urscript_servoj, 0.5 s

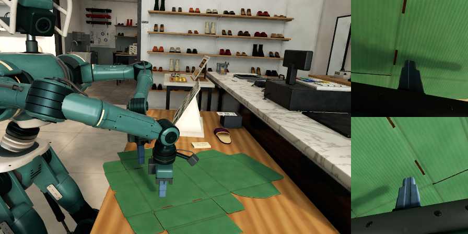R joints 96 30 -117 74 -68 65 -157, 544 -166 42, -4 16 -99, 23 -96 -17, 0. L joints 96 24 -111 107 -96 62 -62, 423 31 46, 11 -14 -98, 55 -82 17, 0. Torso joints 354. Base. Camera 675 -894 484, -13 96 -26, 99 15 5
servoj([1.6839, 0.5217, -2.0419, 1.2959, -1.1866, 1.1361, -2.7332]) # right
rq_move(255) # right
servoj([1.6676, 0.4162, -1.9349, 1.8604, -1.6759, 1.0849, -1.0792]) # left
rq_move(255) # left
set_torso([0.354])
set_base([0.000, 0.000, 0.0000])

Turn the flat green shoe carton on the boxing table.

servoj([1.6046, 0.4888, -2.0451, 1.2369, -1.2097, 1.0850, -2.7529]) # right
rq_move(253) # right
servoj([1.5995, 0.4020, -1.9736, 1.8274, -1.7485, 1.0358, -1.0679]) # left
